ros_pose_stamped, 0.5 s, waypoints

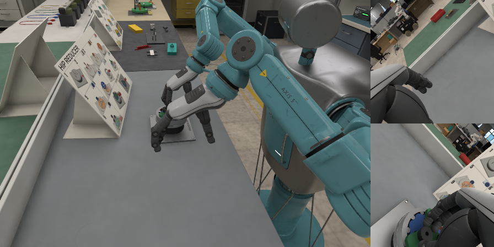R 506 -86 951, 0 -1 -100, 99 11 0, 22, tips 13 29 124, 24 64 125, 6 66 124. L 539 232 1062, 1 0 -100, -100 0 -1, 96, tips 15 12 123, 21 -106 124, 4 -106 125. Base. Camera 620 642 1409, -16 -80 -58, -99 17 3
right_pose: {position: {x: 0.5061, y: -0.0856, z: 0.9509}, orientation: {x: 0.669, y: 0.743, z: -0.003, w: 0.001}}
right_gripper: {position: 0.0216}
right_thumb: {thumb_x: 0.0135, thumb_y: 0.0286, thumb_z: 0.1239}
right_index: {index_x: 0.0240, index_y: 0.0644, index_z: 0.1248}
right_middle: {middle_x: 0.0058, middle_y: 0.0660, middle_z: 0.1238}
left_pose: {position: {x: 0.5394, y: 0.2317, z: 1.0619}, orientation: {x: -0.708, y: 0.707, z: -0.003, w: 0.002}}
left_gripper: {position: 0.0960}
left_thumb: {thumb_x: 0.0152, thumb_y: 0.0120, thumb_z: 0.1231}
left_index: {index_x: 0.0212, index_y: -0.1057, index_z: 0.1242}
left_middle: {middle_x: 0.0041, middle_y: -0.1062, middle_z: 0.1253}
base: {forward: 0.0000, left: 0.0000, turn_left: 0.000}

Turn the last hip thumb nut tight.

right_pose: {position: {x: 0.5066, y: -0.0846, z: 0.9495}, orientation: {x: 0.244, y: 0.970, z: 0.001, w: 0.002}}
right_gripper: {position: 0.0221}
right_thumb: {thumb_x: 0.0135, thumb_y: 0.0276, thumb_z: 0.1238}
right_index: {index_x: 0.0240, index_y: 0.0650, index_z: 0.1248}
right_middle: {middle_x: 0.0069, middle_y: 0.0662, middle_z: 0.1247}
left_pose: {position: {x: 0.5403, y: 0.2323, z: 1.0609}, orientation: {x: -0.708, y: 0.707, z: -0.003, w: 0.002}}
base: {forward: -0.0001, left: 0.0001, turn_left: 0.001}
